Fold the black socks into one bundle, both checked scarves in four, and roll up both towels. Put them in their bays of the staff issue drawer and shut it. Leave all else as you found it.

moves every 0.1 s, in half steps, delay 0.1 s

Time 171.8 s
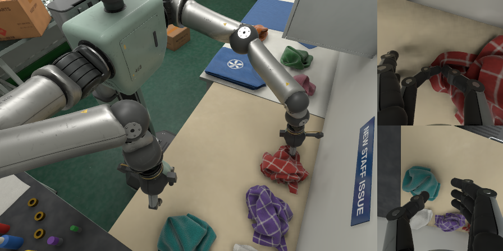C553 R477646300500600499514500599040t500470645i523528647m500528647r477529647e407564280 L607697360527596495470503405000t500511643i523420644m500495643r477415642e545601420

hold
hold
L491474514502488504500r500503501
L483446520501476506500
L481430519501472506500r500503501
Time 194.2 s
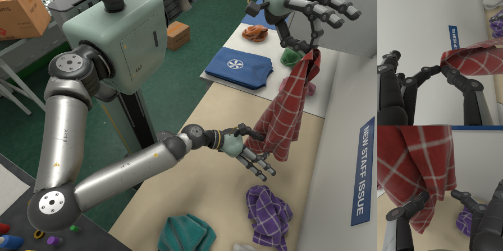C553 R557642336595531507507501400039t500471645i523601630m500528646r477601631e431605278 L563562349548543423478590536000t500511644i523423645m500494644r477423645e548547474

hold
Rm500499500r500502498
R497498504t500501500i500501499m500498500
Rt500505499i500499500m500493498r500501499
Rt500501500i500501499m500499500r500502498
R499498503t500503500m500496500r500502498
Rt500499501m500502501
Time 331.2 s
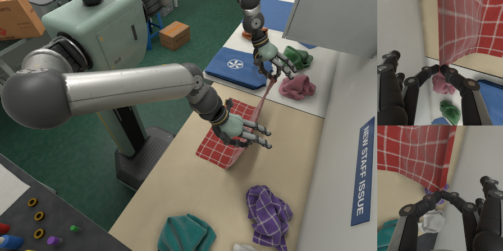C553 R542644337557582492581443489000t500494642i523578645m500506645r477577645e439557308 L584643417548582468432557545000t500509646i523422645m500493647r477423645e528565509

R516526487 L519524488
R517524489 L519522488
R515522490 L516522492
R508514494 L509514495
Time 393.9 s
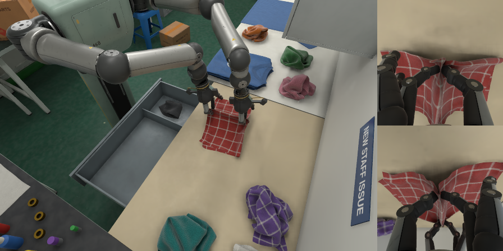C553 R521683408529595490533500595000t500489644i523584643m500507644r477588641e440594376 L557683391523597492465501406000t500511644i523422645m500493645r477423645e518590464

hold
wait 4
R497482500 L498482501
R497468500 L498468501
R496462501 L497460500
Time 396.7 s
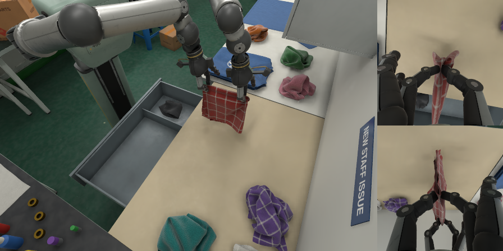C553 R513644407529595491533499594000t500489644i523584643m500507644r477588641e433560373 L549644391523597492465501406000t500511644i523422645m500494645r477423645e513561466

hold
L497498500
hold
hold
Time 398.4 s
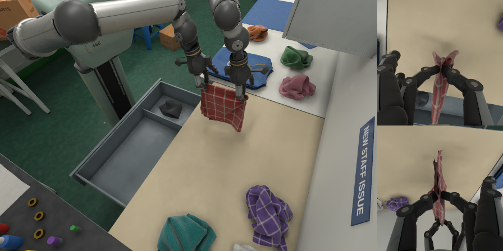C553 R512643407529595491533499594000t500489644i523584643m500507644r477588641e431558372 L548643391523597492465501406000t500511644i523422645m500494645r477423645e512559466

hold
B499499501
B494494505
B485485512
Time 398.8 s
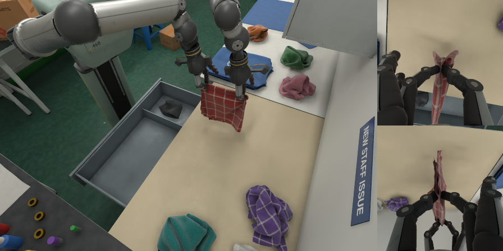C553 R512643407529595491533499595000t500489644i523584643m500507644r477588641e431558372 L548643391523597492465501406000t500511644i523422645m500494645r477423645e512559467

R493494501500500497500 B475475519
B467467524
B461461529
B458457532
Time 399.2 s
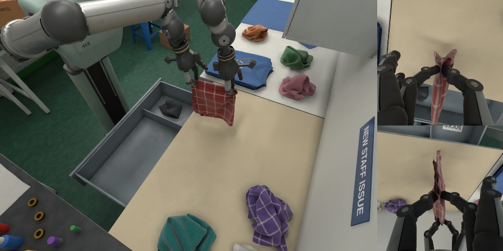C553 R499643414530595493527499596000t500489644i523584643m500507644r477588641e422557373 L535643400523597494471501404000t500511644i523422645m500494645r477423645e498558472

B457455533
B458456533
B461460531
B464463528
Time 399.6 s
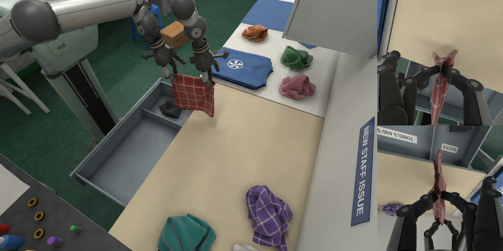C553 R477643422531595496517499599000t500489644i523584643m500507644r477588641e405558375 L514643412524597496481501402000t500511644i523422645m500494645r477423645e471559480

B472471522
B479479516
R502502499 B489489509
hold
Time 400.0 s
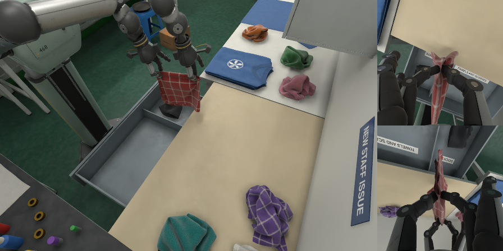C553 R462643426531595498511499599000t500489644i523584643m500507644r477588641e393558375 L501642418524597498487501401000t500511644i523422645m500494645r477423645e451559484

hold
hold
hold
hold
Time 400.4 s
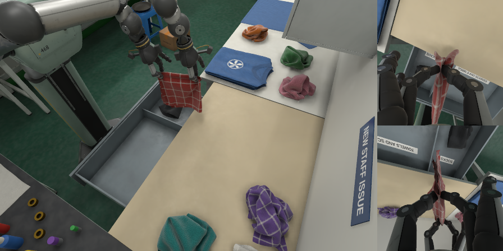C553 R464644427531595498511499599000t500489644i523584643m500507644r477588641e392558375 L502644419524597498487501401000t500511644i523422645m500494645r477423645e450559485

hold
hold
hold
hold
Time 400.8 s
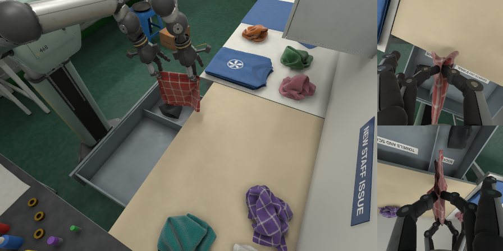C553 R463643427531595498511499599000t500489644i523584643m500507644r477588641e392558374 L501643419524597498487501401000t500511644i523422645m500494645r477423645e450559485

hold
hold
R477496487500490500500 L480496501500490500500e496494493
R462496475501482502500 L465498503501480502500e492486489
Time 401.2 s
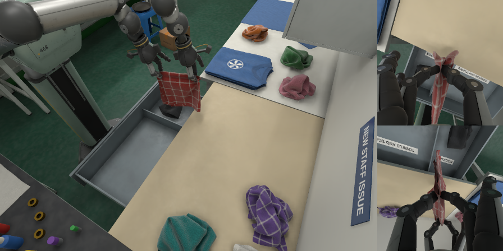C553 R463643427531595498509499600000t500489644i523584643m500507644r477588641e392558375 L501643419524597498488501401000t500511644i523422645m500494645r477423645e450559485

R455494472504478503500 L457500500504478503500e491488487
R455496472504476503500 L457500500504478503500e491488487
R458496472501476502500 L458500502502478504500e491486487
R459498474501478502500 L460500505501478502500e493490488
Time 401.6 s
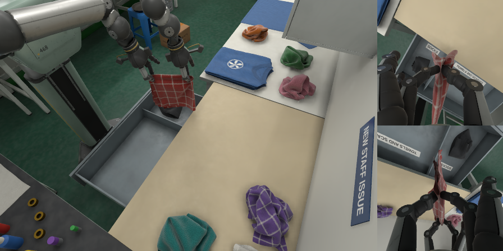C553 R453643420529596505492497600000t500489644i523584643m500507644r477588641e387557363 L493643420522598503505502400000t500511644i523422645m500494645r477423645e448555484

R460498476502478504500 L458502506503478501500e493490486
R459500474502478504500 L454502504504478503500e491490482
R460500471502478504500 L455502501504478503500e491490482
R460500471502478504500 L456502503504476503500e489488483
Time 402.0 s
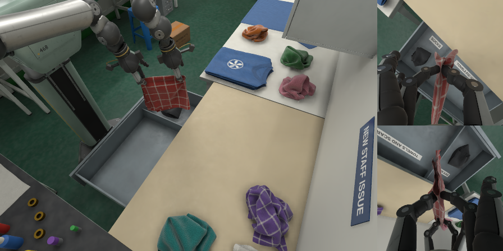C553 R445643415526596511476496597000t500489644i523584643m500507644r477588641e381556352 L484644421519598508521504402000t500511644i523422645m500494645r477423645e446552482

R463500472504478503500 L454502504504478503500e489488483
R464502474504478503500 L454504504504478503500e490492485
R464504474502478504500 L456504503501478502500e490492485
R464506474501478502500 L454504504503478501500e489490483
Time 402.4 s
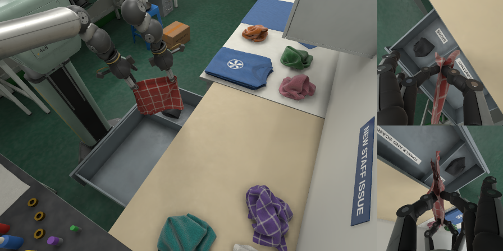C553 R437643409522596517460493591000t500489644i523584643m500507644r477588641e374557343 L474645421516598514538507408000t500511644i523422645m500494645r477423645e444549479

R465506476503478501500 L453504505504478503500t500490496m500514494e491494482
R465508476504478503500 L454506502504478503500t500491496m500512494e490494481
R466510475502478504500 L454508502504478503500t500489495m500516492e489492479
R466510475504478503500 L452510503504476503500t500486494m500519490e492498481
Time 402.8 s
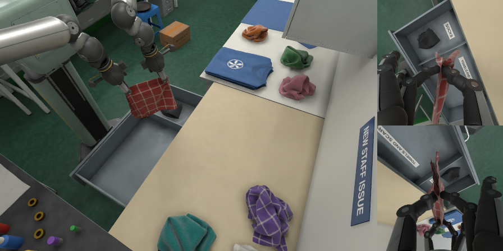C553 R430645404517596523445490583000t500489644i523584643m500507644r477588641e367559335 L464647422512598518553509415000t500511644i523422645m500494645r477423645e441547477

R467512477504478503500 L453512505504478503500t500484492m500522487
R467514477504478503500 L452512503504478503500t500482491m500525485
R467516477504478503500 L452514503503478501500t500480489m500528482e497504481
R468516478503478501500t500511496m500485493 L451516501504478500500t500479488m500530481e491498478
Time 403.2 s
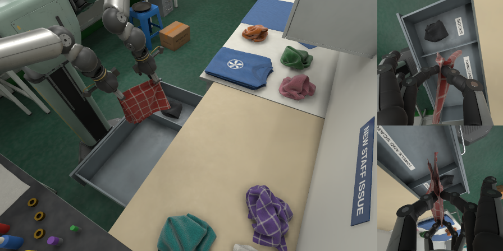C553 R423648398511595528432487572000t500489644i523584643m500507644r477588641e361561329 L454649422507597522566512426000t500510644i523422645m500494645r477423645e440547474

R468518478503478501500t500513494m500482491 L449516502505478502500e493504479
R470522477504478503500t500515493m500479489 L449518502505478502500
R470522477504478503500t500518491m500475485 L451518501504478503500t500479489
R471524479504478503500t500520490m500472483 L452522503504478503500
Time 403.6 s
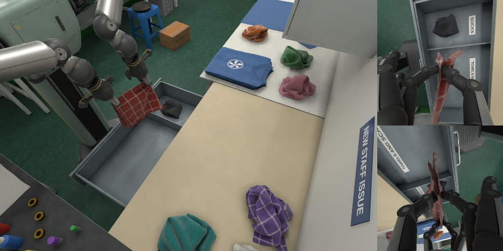C553 R417652394505594533421484559000t500490644i523584643m500507645r477588641e356564325 L442653422502596527577515438000t500510644i523422645m500493645r477423645e439547470

R471528479504478503500t500521489m500471482 L449524502505478502500e502518478
R474528480503480501500 L452524503504478500500e491506475
R482518487500488500500 L470514503503486501500e492500484
hold
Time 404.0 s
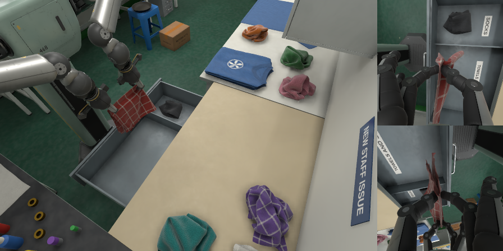C553 R411658390499593536413482546000t500490644i523584643m500507645r477588641e352568322 L432658422497596529586518452000t500510644i523422645m500493645r477423645e439550466

L501500506
hold
hold
hold
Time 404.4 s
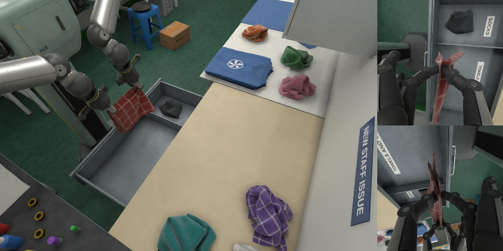C553 R411658390499593536413482545000t500490644i523584643m500507645r477588641e352568321 L432658422496595530586518453000t500510644i523422645m500493645r477423645e438550465

hold
hold
hold
hold
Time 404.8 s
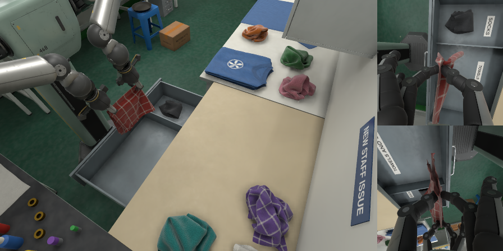C553 R411658389499593536413482545000t500490644i523584643m500507645r477588641e352568321 L431658422496595530586518453000t500510644i523422645m500493645r477423645e438550465

hold
hold
hold
hold
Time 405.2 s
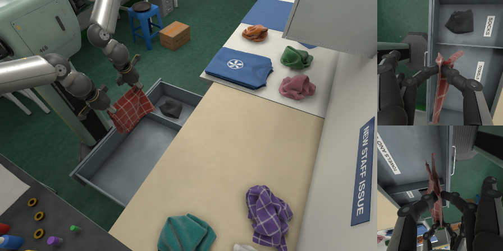C553 R411658389499593536413482545000t500490644i523584643m500507645r477588641e352568321 L431658422496595530586518453000t500510644i523422645m500493645r477423645e438550465

hold
hold
hold
hold
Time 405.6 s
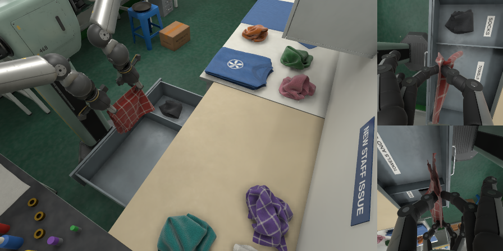C553 R411658389499593536413482545000t500490644i523584643m500507645r477588641e352568321 L431658422496595530586518453000t500510644i523422645m500493645r477423645e438550465

hold
hold
hold
hold
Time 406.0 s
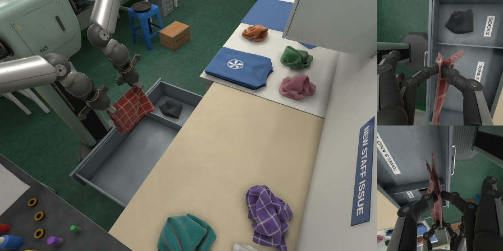C553 R411658389499593536413482545000t500490644i523584643m500507645r477588641e352568321 L431658422496595530586518453000t500510644i523422645m500493645r477423645e438550465

hold
hold
hold
hold
hold
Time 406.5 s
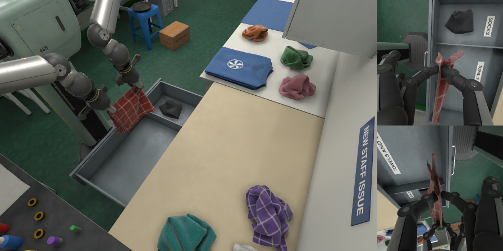C553 R411658389499593536413482545000t500490644i523584643m500507645r477588641e352568321 L431658422496595530586518453000t500510644i523422645m500493645r477423645e438550465

R497516499 L500518504
R497534499501500502500 L498536505
R497542499e512518501 L498542505501500502500
R496540500499502503500 L498540505
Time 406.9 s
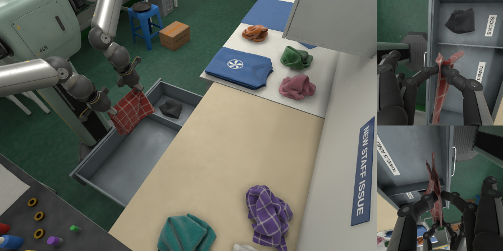C553 R410662390498593537413481545000t500490644i523584643m500507645r477588641e353570321 L431662422496595530586518453000t500510644i523422645m500493645r477423645e439552464

R492538502499502503500 L497540506501500502500
R490536503 L495538507
R490534503 L493534508
R490534503499500503500 L493534508501502502500
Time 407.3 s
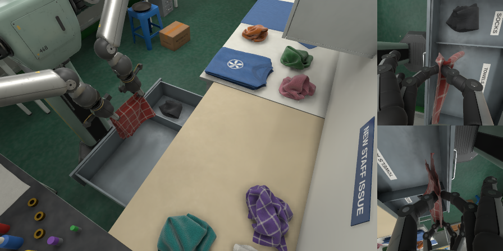C553 R409670390497593537413479545000t500490644i523584643m500507645r477588641e355574321 L430671422494595530586520453000t500510644i523422645m500493645r477423645e441558462

R490532503 L494532510
R490530503 L492532511501500502500
R488526507 L490528512
R482526509 L487526514
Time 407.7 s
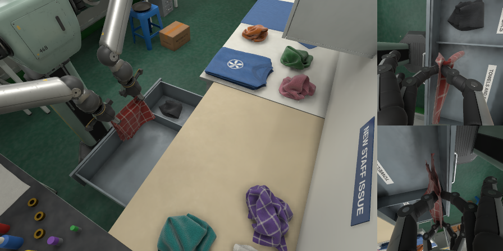C553 R407678391496593537413478544000t500490644i523585643m500507645r477588641e356579321 L428678423493595531586521453000t500510644i523422645m500493645r477423645e442563460

R480524509 L483524516
R476522510 L480524517
R476522510 L480522517
R478522509 L480522517
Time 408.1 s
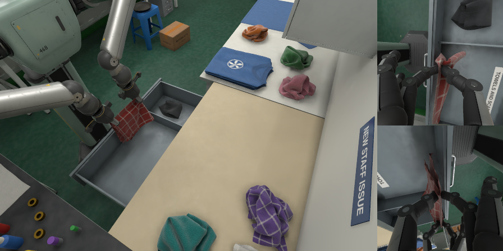C553 R403683393496593537413478544000t500490644i523585643m500507645r477588641e356582320 L424683425493595531586522453000t500510644i523422645m500493645r477423645e443567459

R480522509e503508501 L483522516e502514495
R487520505 L490522512e497510490
R493520504 L496522509e501516493
R496524500 L498524508
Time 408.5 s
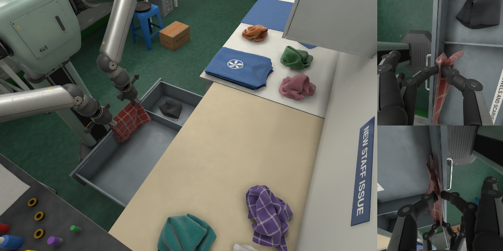C553 R400688395496593538413478545000t500490644i523585643m500507645r477588641e356584320 L420688427493595531586522453000t500510644i523422645m500493645r477423645e443570458

R497524499 L499524507
R497524499 L501524506
R497520499 L501520506
R497516499 L503518505
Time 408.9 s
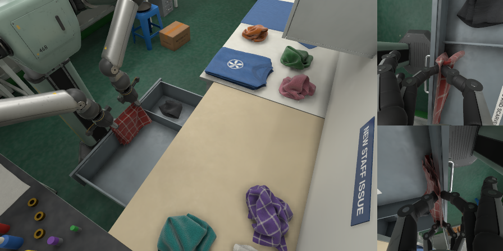C553 R399693395496593538413478545000t500490644i523585643m500507645r477588641e357588321 L420693427493595531586522453000t500510644i523422645m500493645r477423645e444574457

R503512496 L508512502
R510510493 L512510501
R517508489 L520508496
R524506485 L528506492e502516499
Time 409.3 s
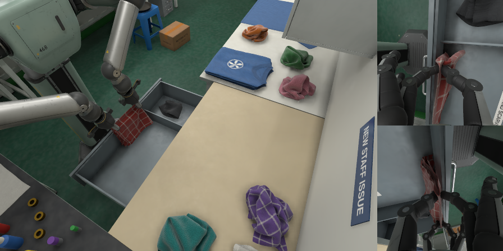C553 R400696395496593538413479545000t500490644i523585643m500507645r477588641e358590321 L421696427493595531586522453000t500510644i523422645m500493645r477423645e444576456

R529504482 L533506489e507524505
R531504481 L537506489e502522499
R533506480 L537506489e500514496
R531506481499502503500 L535506488
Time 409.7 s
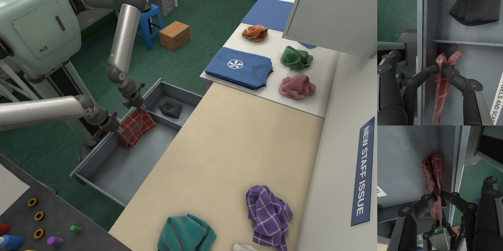C553 R406697391496593538413479544000t500490644i523585643m500507645r477588641e360590322 L427698423493595531586522453000t500510644i523422645m500493645r477423645e444579456

R528508481 L533508489
R526510481 L531510490
R527508483 L531510490e495522491
R527510483 L532510492e501528497
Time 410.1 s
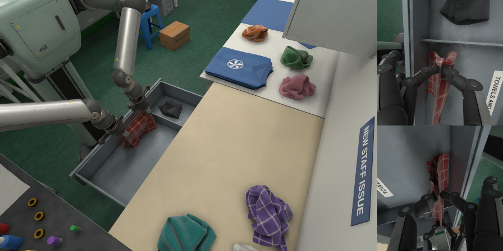C553 R413699388496592538413478545000t500490644i523585643m500507645r477588641e363591324 L434699420493595531586522453000t500510644i523422645m500493645r477423645e443581454

R529510482 L532512492e500528496
R528510481 L534512491
R526514481 L532514492
R526514481 L533512489
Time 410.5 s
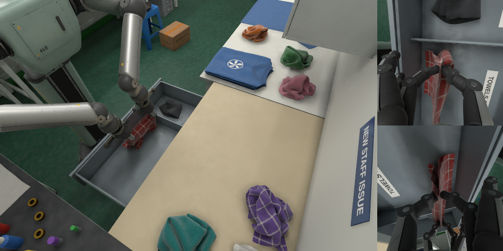C553 R419702384496592538413478545000t500490644i523585643m500507645r477588641e366592327 L440702417493595531586522453000t500510644i523422645m500493645r477423645e443586453

R525514482 L532514492
R526514484 L530516493
R525516482497500499500 L530516493e490530485
R523516483496500497500 L530518493500500496500e490536490
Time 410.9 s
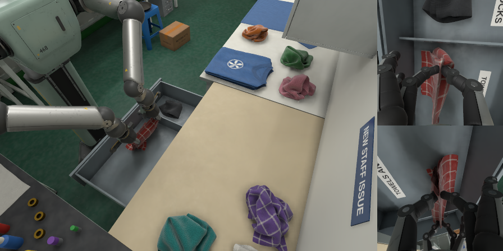C553 R425705381496592538413478545000t500490644i523585643m500507645r477588641e370595329 L446705413493595531586522453000t500510644i523422645m500493645r477423645e441590449

R522518486496502497500 L528518497499500494500e493530490
R523520483496502497500 L527520495e486528487
R523518483496502497500 L528520494498502496500e487530484
R521520484496502497500 L528520494497502495500e490534490
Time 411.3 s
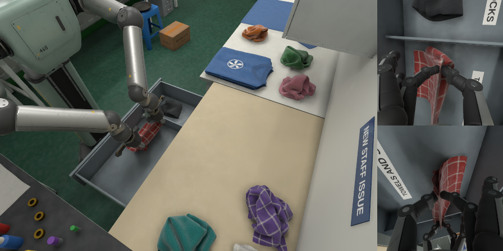C553 R431709378498593537413480545000t500490644i523585643m500507645r477588641e373597332 L451709410495595530586520453000t500510644i523422645m500493645r477423645e439595447

R521522484495500496500 L527520495e487540489
R521524484 L526524498500500496500
R519524485496502497500 L524524499500500496500
R516522487496502497500 L524522499497500495500
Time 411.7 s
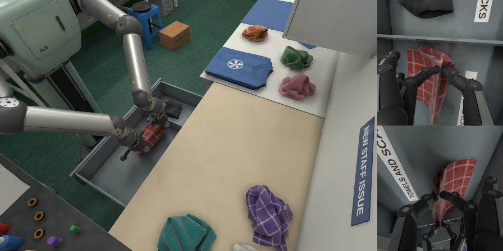C553 R436714376500593535412483545000t500490644i523585643m500507645r477588641e376600335 L456714407497596529586517452000t500510644i523422645m500493645r477423645e436602444

R510512488 L517512502
L508504507
R498500496
hold
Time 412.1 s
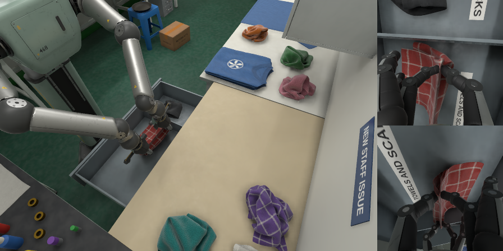C553 R439717374501594535412484545000t500490644i523585642m500507645r477588641e377602337 L459717406499596528587515452000t500510644i523422645m500493645r477423645e434605443

L505498509
R498498496
hold
R498496496e502500499 Le500514500
Re500504496 L505496509e504514503
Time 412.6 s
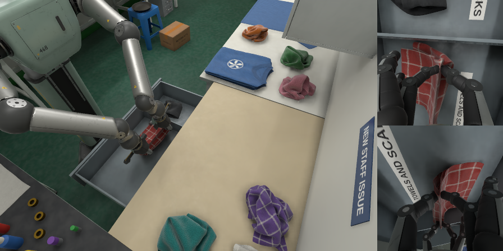C553 R439717374501594535412484545000t500490644i523585642m500507645r477588641e377603337 L459717406499596527587515452000t500510644i523422645m500493645r477423645e434605443

Re497508495 Le509512504
Re497508495 Le510510506
R498496496e496510493 Le508512507
Re495514491 Le508512507
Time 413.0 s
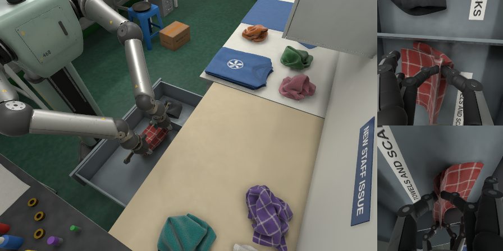C553 R439717374501594535412485545000t500490644i523585642m500507645r477588641e376604336 L459717406499596527587514452000t500510644i523422645m500493645r477423645e436607444

Re494514494 Le508514507
R499496498e494512494 Le507514505
Re494514494 Le506516506
Re495514496 Le505516504
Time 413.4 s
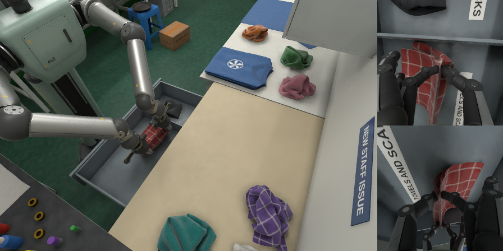C553 R439717374501594535412485545000t500490644i523585642m500507645r477588641e375607334 L459717406499596527587514452000t500510644i523422645m500493645r477423645e438609446

Re496512497 Le504514503
R499498498e496510497 L503498510e501514502
Re497510499 L503500510e497512499
R498498496e499506498 Le499510498
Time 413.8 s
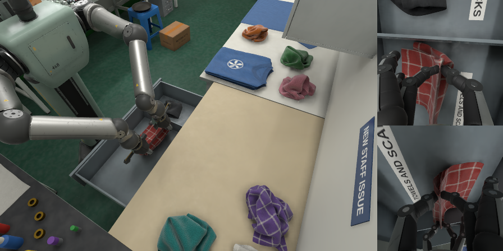C553 R439717374501594534412485545000t500490644i523586642m500507645r477588641e373609332 L459717406499596528587514452000t500510644i523422645m500493645r477423645e439611448

Re503502501
hold
hold
R498498496499502498500
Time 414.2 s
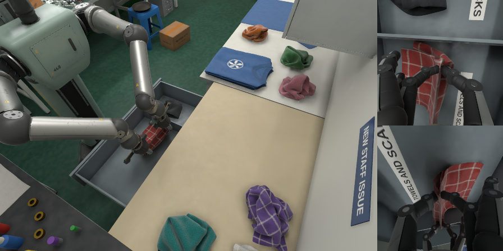C553 R439717374501594535412484545000t500490644i523586642m500507645r477588641e373610332 L459717406499596527587514452000t500510644i523422645m500493645r477423645e440612448

R498498496
R500500496 L504500507
R507506492 L512508505
R512514489497502499500 L520516503501500497500
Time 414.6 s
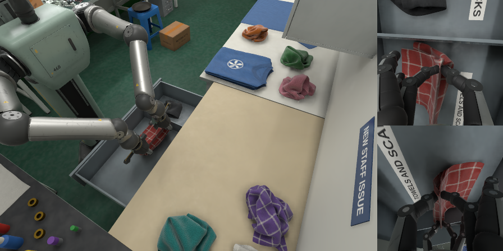C553 R439717374502594535412485545000t500490644i523586642m500507645r477588641e373610332 L459717406499596528587514452000t500510644i523422645m500493645r477423645e440612448

R516520487496502497500 L523520501500500496500
R515520485496502497500 L524520503
R513518486496502497500 L522518504498500496500
R510518485495502496500 L521518505
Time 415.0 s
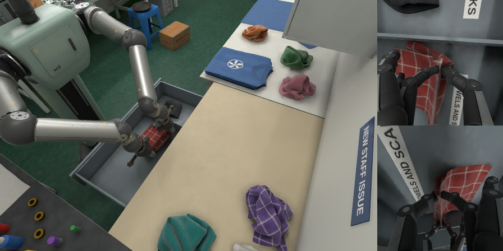C553 R443721372504594534412487546000t500490644i523586642m500507645r477588641e375613334 L463721404501596527587513452000t500510644i523422645m500493645r477423645e438616446

R509520486 L519518506500500496500
R509520486495502498500 L518518504499500494500
R507518487 L517518507
R505518488497502499500 L516518509
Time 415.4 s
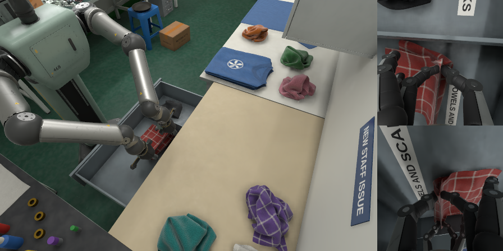C553 R446725371506594532412490546000t500490644i523586642m500507645r477588641e376616335 L466725403503597525587510452000t500510644i523422645m500493645r477423645e436619444

R503518489497502499500 L514518509501500497500
R503518489497502499500m500470481 L513518507
R502518490497502499500 L512518510500500496500
R502518490497502499500 L512516510
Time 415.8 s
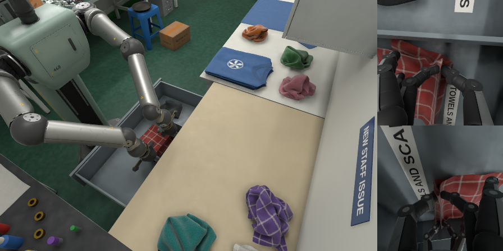C553 R447729370507594532412491546000t500490644i523586642m500507645r477588641e378618337 L468730402504597525587509452000t500510644i523422645m500493645r477423645e434623442

R500510491 L510510510
L507504512
hold
hold
R496500493497502499500i500504498
